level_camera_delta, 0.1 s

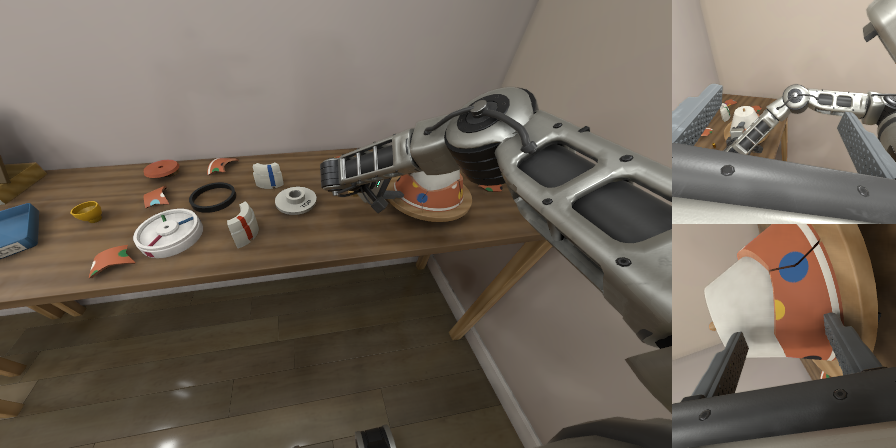R 179 333 505, 87 31 38, -29 95 -12, 73. L -182 -85 170, 93 7 35, 32 24 -92, 110. Base. Head -10 44. Camera 434, 0 69 72, 100 0 0

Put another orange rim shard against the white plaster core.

R490498496500500500501 L500500500 B500500500 E500500
